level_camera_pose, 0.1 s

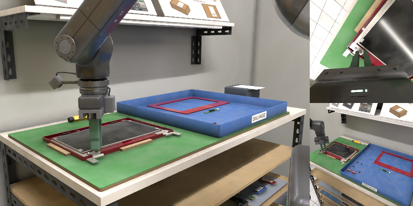R -138 228 662, 0 100 0, 0 0 100, 13. Base. Camera 1064, 0 20 98, 100 0 0
R466557416500600500500500600013 B500500500

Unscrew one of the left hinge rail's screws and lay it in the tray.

R466557416500600500545500589013
